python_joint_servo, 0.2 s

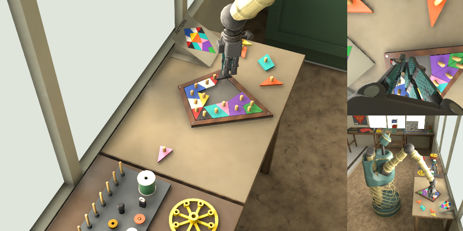R joints 146 17 -24 106 2 -36 125, 647 -548 68, 0 0 -100, -40 92 0, 11. Torso joints 479. Base. Camera 523 787 1281, 16 -65 -74, -97 -23 -2
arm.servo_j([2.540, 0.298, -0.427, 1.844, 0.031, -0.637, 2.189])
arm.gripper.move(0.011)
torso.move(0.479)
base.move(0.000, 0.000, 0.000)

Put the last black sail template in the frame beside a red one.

arm.servo_j([2.522, 0.305, -0.423, 1.845, 0.031, -0.613, 2.180])
arm.gripper.move(0.007)
